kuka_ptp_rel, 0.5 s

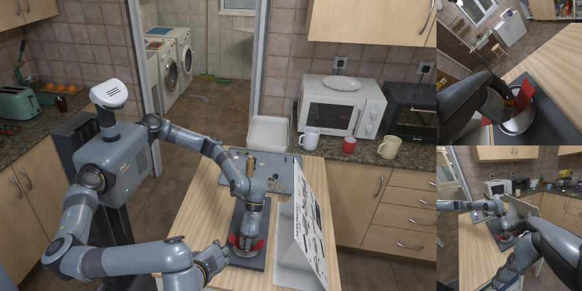R joints 65 78 -37 72 138 -98 -12, 544 -320 299, -49 42 -76, 66 75 -1, 96, tips 17 -13 122, 29 106 123, 6 107 125, -18 107 121. L joints 63 29 -52 81 83 -67 -29, 615 -52 55, 0 0 -100, -13 99 0, 16, tips 18 -31 123, 25 -63 124, 6 -64 124, -13 -41 64. Torso joints 663. Base. Camera 755 -775 1005, -27 78 -56, 95 33 0

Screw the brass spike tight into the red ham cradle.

R: PTP_REL {A1 -0.01, A2 0.08, A3 0.01, A4 0.23, A5 0.04, A6 0.11, A7 0.12}
L: PTP_REL {A1 4.53, A2 -5.44, A3 1.78, A4 -12.98, A5 8.92, A6 -9.80, A7 -23.00}
L: GRIP(24.5)
L: SET_thumb({thumb_x -3.2, thumb_y 29.8, thumb_z 10.9})
L: SET_index({index_x 0.9, index_y -16.2, index_z 5.0})
L: SET_middle({middle_x 0.0, middle_y -15.7, middle_z 5.8})
L: SET_ring({ring_x 0.0, ring_y 0.0, ring_z 1.9})
